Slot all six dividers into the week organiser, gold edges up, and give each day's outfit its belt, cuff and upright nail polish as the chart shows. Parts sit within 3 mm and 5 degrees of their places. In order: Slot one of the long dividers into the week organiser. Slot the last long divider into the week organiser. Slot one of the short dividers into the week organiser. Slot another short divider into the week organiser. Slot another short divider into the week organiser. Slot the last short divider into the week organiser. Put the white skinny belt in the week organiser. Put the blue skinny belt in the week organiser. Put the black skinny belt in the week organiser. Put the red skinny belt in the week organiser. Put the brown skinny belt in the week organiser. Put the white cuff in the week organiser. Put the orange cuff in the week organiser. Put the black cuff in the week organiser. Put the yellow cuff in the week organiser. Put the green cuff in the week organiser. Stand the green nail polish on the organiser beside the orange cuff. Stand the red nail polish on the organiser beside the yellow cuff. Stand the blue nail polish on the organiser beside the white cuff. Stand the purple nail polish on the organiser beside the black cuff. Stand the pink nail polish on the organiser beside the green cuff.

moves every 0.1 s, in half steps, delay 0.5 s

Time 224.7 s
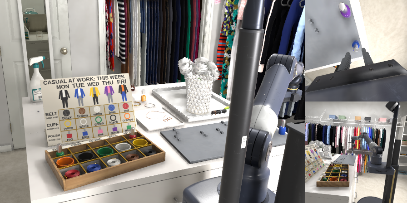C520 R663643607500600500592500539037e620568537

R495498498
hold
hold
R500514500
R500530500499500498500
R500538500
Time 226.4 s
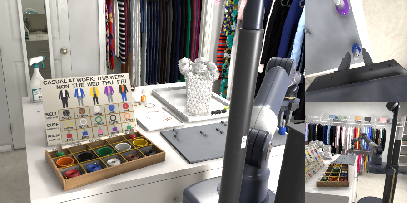C520 R663654607500600500592500539037e620571539

hold
hold
hold
R499478498
R499454498
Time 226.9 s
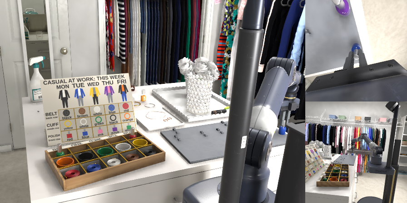C520 R663654607500600500592500539016e620571539

R495428498
R487416495
R470418492
R450434488500498500500
R428456483
R410472478500498500500
R398486475
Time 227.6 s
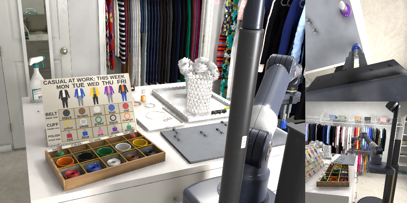C520 R661638607500600500592500539016e618566537

R391494476500498500500
R391498474498496501500
R391498474
R391498476501498502500
R391498476501498502500
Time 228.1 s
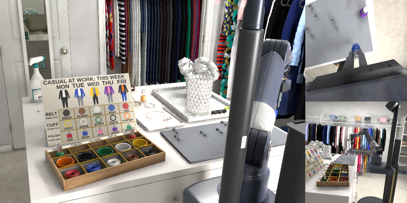C520 R642630603501600500591499541016e606550529

R392498473
R393498475500498500500
R391498476500496500500
R394498477
R393498475
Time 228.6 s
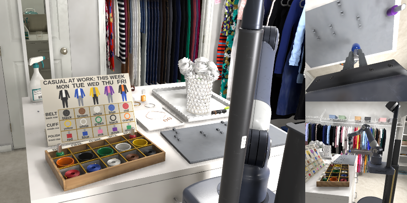C520 R612630596500600500590500543016e592540521

R393498475501498502500
R393498475501496502500
R393500475
R393500475498498501500
R394498477
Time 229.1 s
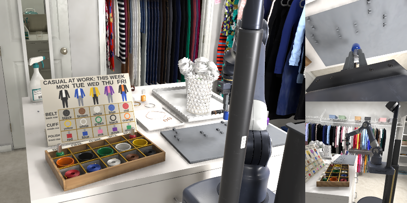C520 R583630590501600500590499544016e580534514

R391498476501498502500
R393500475501496502500
R395500474
R393500475
R394498477500498500500
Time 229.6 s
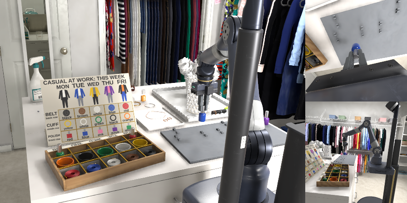C520 R554630583501600500589499546016e569533511

R394500477
R396500476501498502500
R396498476501496502500
R396498476
R393500475
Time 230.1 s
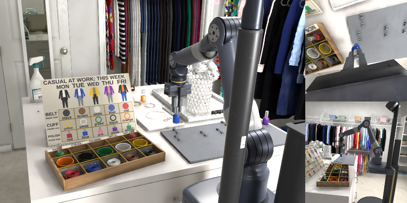C520 R524630577501600500587499548016e558534510

R396500476499498503500
R396500476
R398506475500498500500
R403516477500498500500
R423534483501498502500
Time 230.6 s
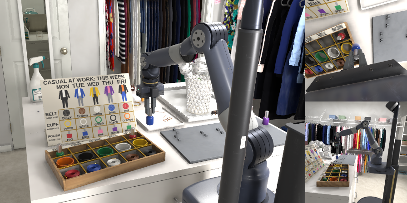C520 R492630569501600500586499550016e544540510

R446548488501498502500
R470550492
R489542494
R501522497
hold
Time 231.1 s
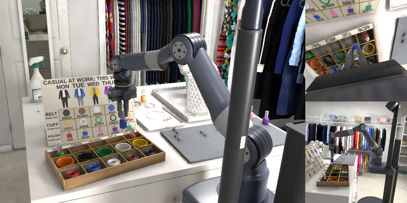C520 R468634564501600500585499552016e529550512

R503498501500498500500
hold
hold
hold
hold
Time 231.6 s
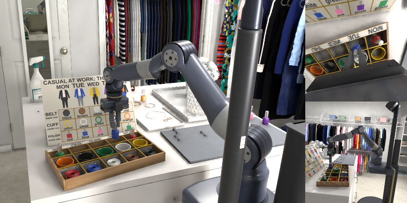C520 R464643563500600500585500552016e524554514

R505496497
R508496498
hold
R504498500
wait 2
R504508498
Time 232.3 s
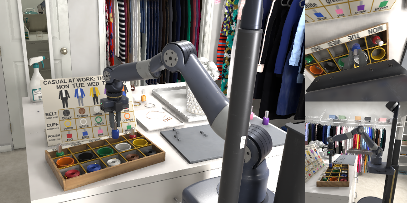C520 R464643563501600500585499553016e525554514

R502518499
R502526499
R502530499
R504532498
R504528498501500502500
R504522498
